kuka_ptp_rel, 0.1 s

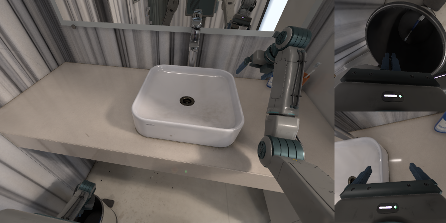R joints 58 6 77 16 -107 5, 792 -254 992, 45 18 -87, 4 -98 -18, 110. L joints -10 22 67 1 -81 20, 240 522 377, -39 34 -86, 27 -84 -46, 6. Torso joints 637. Head 10 45. Camera 134 15 1350, 70 12 -70, 17 -99 0

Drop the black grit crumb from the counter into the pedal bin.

L: GRIP(7.3)
